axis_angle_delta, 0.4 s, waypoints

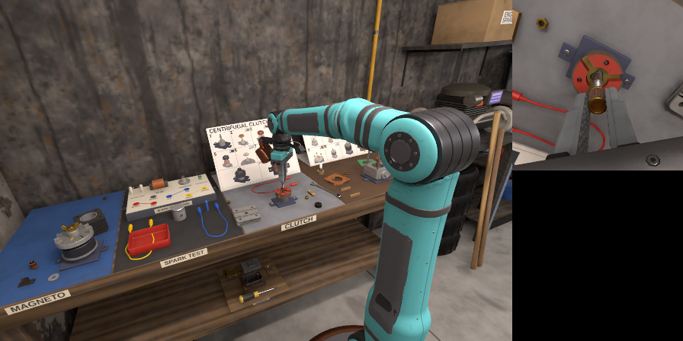R 598 119 116, 0 0 -100, -78 63 0, 17. Base. Camera -311 360 583, 90 -13 -42, -18 -98 -6

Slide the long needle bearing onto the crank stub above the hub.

position: 0.0 -0.1 -2.2; gripper: 1.4
base: 0.0 0.0 0.0
